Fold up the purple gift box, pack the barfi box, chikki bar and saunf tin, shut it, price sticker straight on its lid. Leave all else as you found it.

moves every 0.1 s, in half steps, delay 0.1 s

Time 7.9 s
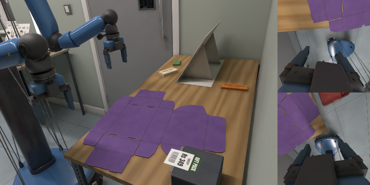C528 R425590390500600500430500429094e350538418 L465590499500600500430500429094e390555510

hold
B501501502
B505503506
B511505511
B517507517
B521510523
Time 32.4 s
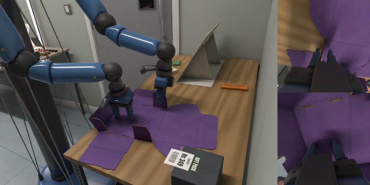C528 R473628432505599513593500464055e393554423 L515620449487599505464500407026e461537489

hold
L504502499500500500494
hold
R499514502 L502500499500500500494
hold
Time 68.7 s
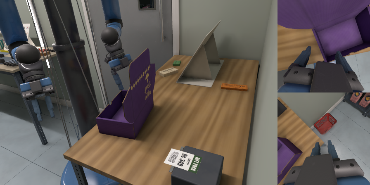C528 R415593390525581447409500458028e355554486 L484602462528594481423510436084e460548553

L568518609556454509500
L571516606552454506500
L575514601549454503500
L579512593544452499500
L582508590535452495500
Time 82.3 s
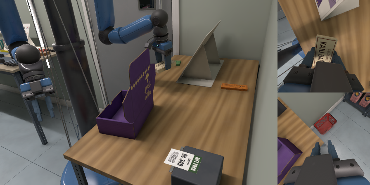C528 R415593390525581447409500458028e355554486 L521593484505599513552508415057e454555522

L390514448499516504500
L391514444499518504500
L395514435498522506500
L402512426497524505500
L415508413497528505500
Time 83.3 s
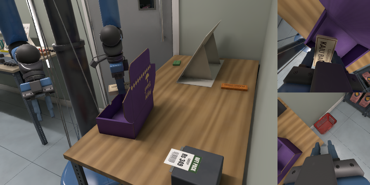C528 R415593390525581447409500458028e355554486 L473598441504600507505507400057e464556515

L501516411492552506500
L505524443492550506500
L505518472493530504500
hold
L500498500
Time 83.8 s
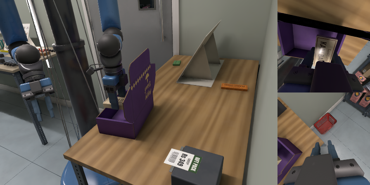C528 R415593390525581447409500458028e355554486 L473602420500600500464501407057e465554499

hold
hold
hold
hold
hold
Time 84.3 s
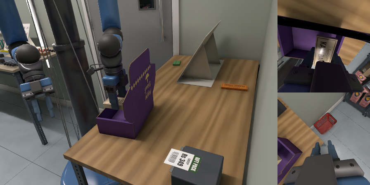C528 R415593390525581447409500458028e355554486 L473602420500600500464500407057e465554499

L500498500
hold
hold
L505540497
L507582496
L509594498
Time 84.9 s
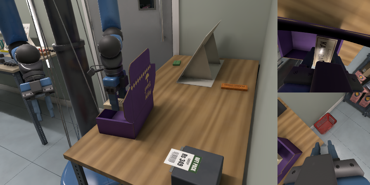C528 R415593390525581447409500458028e355554486 L473606420500600500464500407057e465554499

L509588498
L507564498
L504538499
L502518501
L499506502500500500510
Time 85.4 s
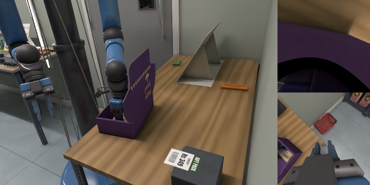C528 R415593390525581447409500458028e355554486 L475626419500600500464500407057e466554497

L500500500
hold
hold
hold
hold
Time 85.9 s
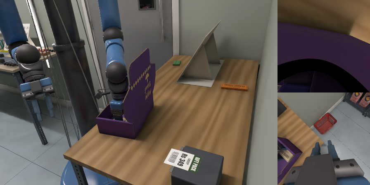C528 R415593390525581447409500458028e355554486 L475627419500600500464500407067e466554497

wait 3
L499486502
L499468502
L498440501
L493416502
L491408504
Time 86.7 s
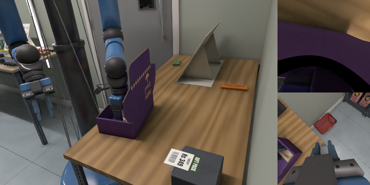C528 R415593390525581447409500458028e355554486 L475619419500600500464500407067e466554498

L490410506499496498500
L494416509483470485500
L499418518465442474500
L507406537458434470500
L513394551460434471527
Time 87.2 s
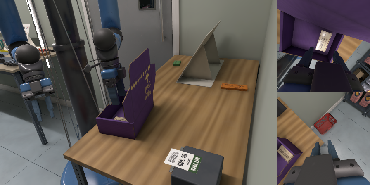C528 R415593390525581447409500458028e355554486 L473595421512599488485489402067e464555507

L521392560464438474500
L531394564469442477500
L546402568472444480500
L562412568474446481500
L582428563477450484500
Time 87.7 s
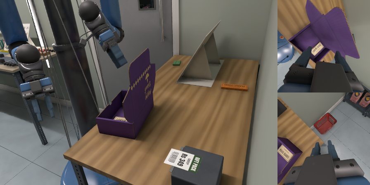C528 R415593390525581447409500458028e355554486 L481566438546585473533456416087e465556523

L603448556481454487500
L616476545485462488500
L623498535490470489500
L626516525494476492500
L623528518497480495500
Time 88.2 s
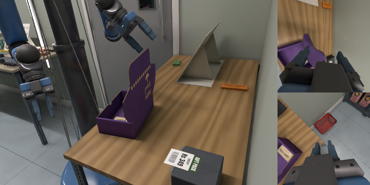C528 R415593390525581447409500458028e355554486 L509555452564575481555439443094e462555529

L620536515501486498500
L618544515502490499500
L616550514504494499500
L614556516508496500500
L609560519510500503500
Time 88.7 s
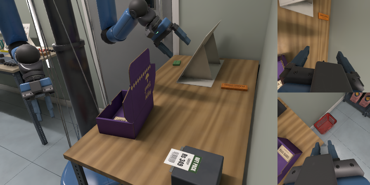C528 R415593390525581447409500458028e355554486 L542566456567574490561439449094e460556521

L606564520512502503500
L603568523515506504500
L600572529517508505500
L596576536521512506500
L591580539525516507500
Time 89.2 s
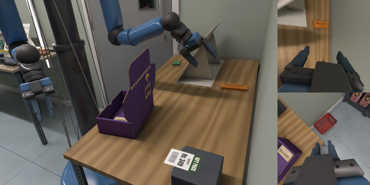C528 R415593390525581447409500458028e355554486 L571584462563577498561448440094e471555510

L588580544527520507500
L585582547533526509500
L580580548539532508500
L574574549541536509500
L561558541541536509500
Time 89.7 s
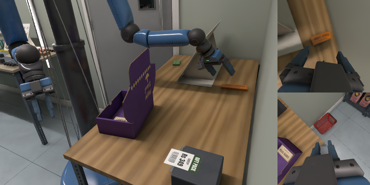C528 R415593390525581447409500458028e355554486 L595606474558581508548474416094e489552503

L548538529540536506500
L525518515524522504500
L507504506508508502500
hold
hold
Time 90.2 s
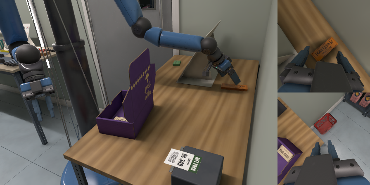C528 R415593390525581447409500458028e355554486 L605616481557581516527500404094e500547500

L511516505502496492500
L521534508504496485500
L515540506506498485500
L504538501503500488500
L499530498502500492500
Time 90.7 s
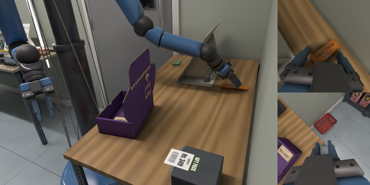C528 R415593390525581447409500458028e355554486 L608622482563575519529500404094e504545499

L498518499501500496497
hold
hold
L500500500499500502497
hold
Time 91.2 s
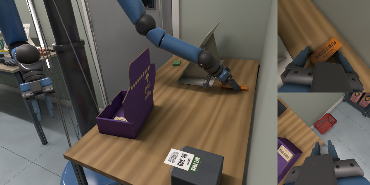C528 R415593390525581447409500458028e355554486 L608626482566573520529500404091e506544497

L500500500500500500497
hold
L500498500500500500497
hold
L500500500500500500497
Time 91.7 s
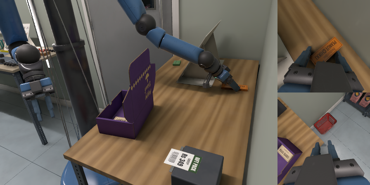C528 R415593390525581447409500458028e355554486 L608626482565573520529500404082e506543497

hold
L500500500500500500497
hold
L498500499500500500497
hold
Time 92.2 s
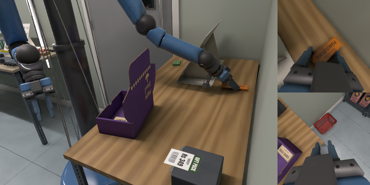C528 R415593390525581447409500458028e355554486 L608626482565573520529500404076e506543497

L500500500500500500497
hold
L500500500500500500497
hold
L500502500500500500497
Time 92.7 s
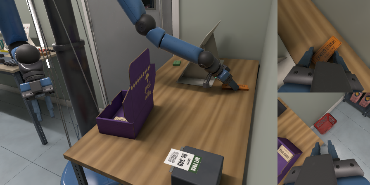C528 R415593390525581447409500458028e355554486 L608626482565573520529500404067e506544497

hold
L500500500500500500497
hold
L500500500498500499497
hold
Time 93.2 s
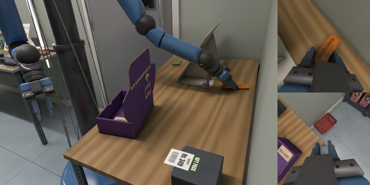C528 R415593390525581447409500458028e355554486 L608626482565573520528501404062e506544497

L500500500500498500497
hold
L502502501500500500497
hold
L500500500500500500497
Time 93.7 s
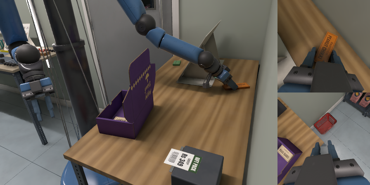C528 R415593390525581447409500458028e355554486 L608626482565573520529500404053e506544497

hold
L500500500500500500497
hold
L500498500500500500497
hold
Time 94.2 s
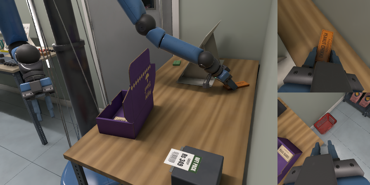C528 R415593390525581447409500458028e355554486 L608626482565573520529500404048e506544497

L502500501500500500497
hold
hold
L498498499500502500500
L490498491500508500500
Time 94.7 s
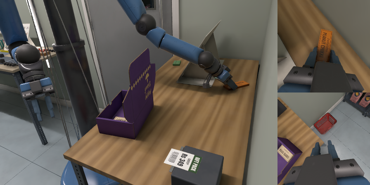C528 R415593390525581447409500458028e355554486 L608626482565573520529500404045e506543497

L477498479500516500500
L455498465500532500500
L436498454500544500500
L416498449500552500500
L404496448500558500500
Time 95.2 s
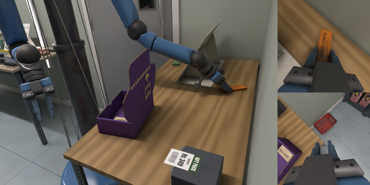C528 R415593390525581447409500458028e355554486 L598626474568574504506500400045e492550502

L400498457501556498500
L406502465499550498500
L428502477498536499500
L454502486500524500533
L477502492500512500500
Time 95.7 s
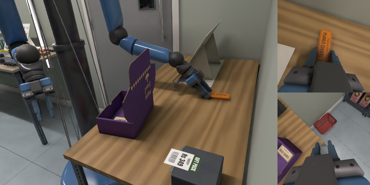C528 R415593390525581447409500458028e355554486 L573626464563573473460500408045e469556513

hold
hold
hold
hold
L499498502
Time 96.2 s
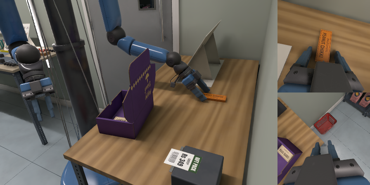C528 R415593390525581447409500458028e355554486 L571626463561573469455500411078e467556514

L498484501
L495470503501500502497
L498468501508500517500
L500470500516500533500
L500472500518500540500
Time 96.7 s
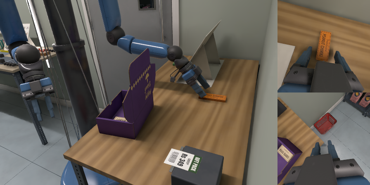C528 R415593390525581447409500458028e355554486 L570620463555579473455500411078e467556514

L500472500520500541500
L500472500520500541496
L500472500519500538500
L499480502512500524500
hold
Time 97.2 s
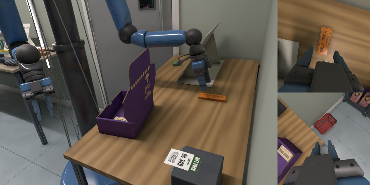C528 R415593390525581447409500458028e355554486 L570613463523597488455500411071e483553506

hold
hold
L522530487500500500497
L541562478
L534564480
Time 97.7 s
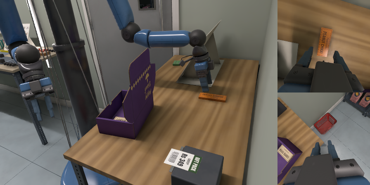C528 R415593390525581447409500458028e355554486 L573617462521597489455500411071e488552504

L520552489
L507532496499502498497
L502514501
L499504502500500500497
hold
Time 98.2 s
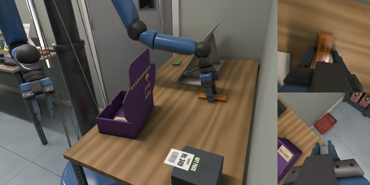C528 R415593390525581447409500458028e355554486 L577627459522597489454500411061e495549500

L501500498500500500497
hold
L500500500500500500497
hold
L499498502500500500497
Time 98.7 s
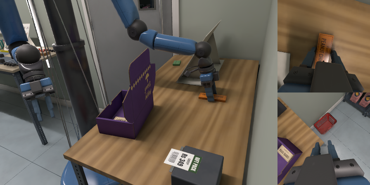C528 R415593390525581447409500458028e355554486 L577628459521597489454500411055e495549500

hold
L500500500500500500497
hold
L500500500500500500497
hold
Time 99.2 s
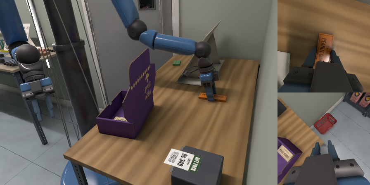C528 R415593390525581447409500458028e355554486 L577628459521597489454500411046e495549500

L500498500500500500497
hold
L500500500500500500497
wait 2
L500498500
L500488500
L500474500
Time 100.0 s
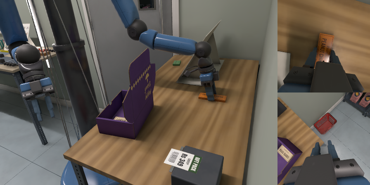C528 R415593390525581447409500458028e355554486 L577627459521597489454500411045e495549500

L498458499
L498450499
L500466500
hold
hold
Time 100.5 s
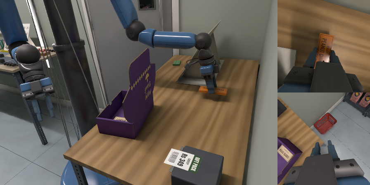C528 R415593390525581447409500458028e355554486 L577618459521597489454500411045e493550501

L500500500
L498494499501498498500
L486474496503486495500
L471450492508474494500
L450428495511464490500
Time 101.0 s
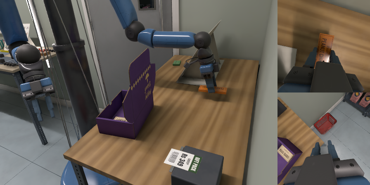C528 R415593390525581447409500458028e355554486 L576616459523597491459502409045e491550501

L434414501513458489500
L421418516511460490500
L413428533508468492500
L407442548507478496500
L405452555505484497500
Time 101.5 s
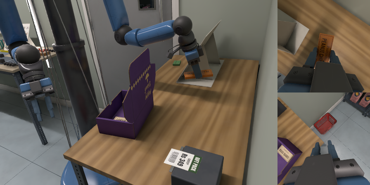C528 R415593390525581447409500458028e355554486 L557595462532594510493513401045e477554505

L402460559503488497500
L399466560502492499500
L398472558502494501500
L397476553
L391482545
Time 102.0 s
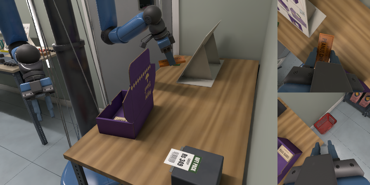C528 R415593390525581447409500458028e355554486 L530583478533593516504516401045e457555522

L387488534499502502500
L391498512499508504500
L398508487497512505500
L411522453494514507500
L427532423494516507500
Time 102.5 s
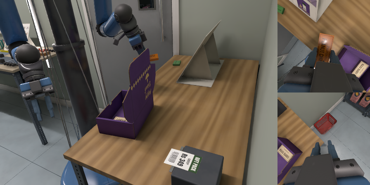C528 R415593390525581447409500458028e355554486 L500581483533594513499514401045e451550546

L444542400494520507500
L457548391494522509500
L467552392491524510500
L475556400489528510500
L482554427489528510500
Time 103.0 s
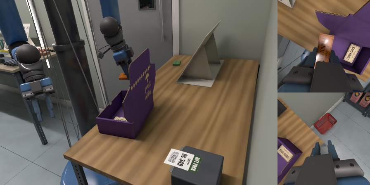C528 R415593390525581447409500458028e355554486 L485592458529596502480507402045e462554535

L490546454492524508500
L496528476495516505500
hold
hold
hold
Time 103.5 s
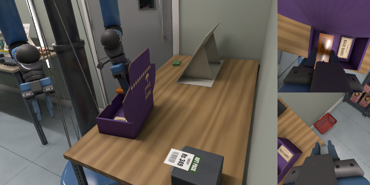C528 R415593390525581447409500458028e355554486 L483602446523597492464501407045e462555530

L502540499
L505582497
L507594498
L509588498
L507564498
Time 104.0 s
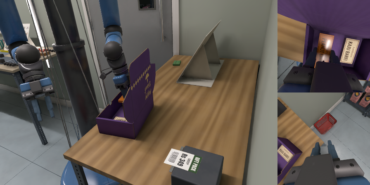C528 R415593390525581447409500458028e355554486 L484616446523597492464501407045e462555530

L502538499
L500518500
L500506500500500500509
hold
hold
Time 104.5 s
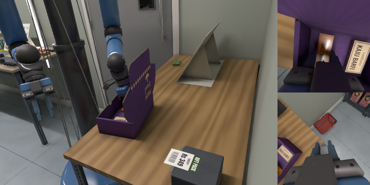C528 R415593390525581447409500458028e355554486 L485627445523597492464500407045e462555528

hold
hold
hold
hold
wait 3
L501500502
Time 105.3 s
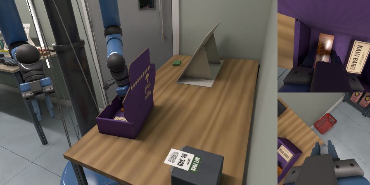C528 R415593390525581447409500458028e355554486 L485627445523597492464500407054e462555528

hold
hold
hold
L500484500
L498466499
L496440501
